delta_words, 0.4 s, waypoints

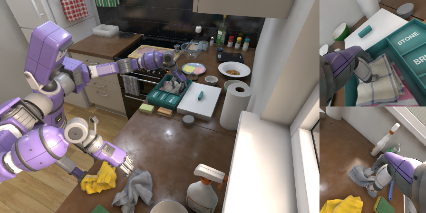R -176 612 361, 0 100 0, 96 0 -29, 46, tips 15 16 124, 21 78 126, 4 77 125, -12 78 121. L 84 720 999, -18 98 8, -89 -19 42, 33, tips 15 -24 124, 21 -70 125, 3 -75 124, -13 -70 122. Base. Camera 754, -3 66 75, 100 5 0

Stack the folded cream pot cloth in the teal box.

R right 1t500500500i500501500m500500500r500500500 L down 1 near 1 close 27t501482495i499511497m501505499r500504500 B500500500
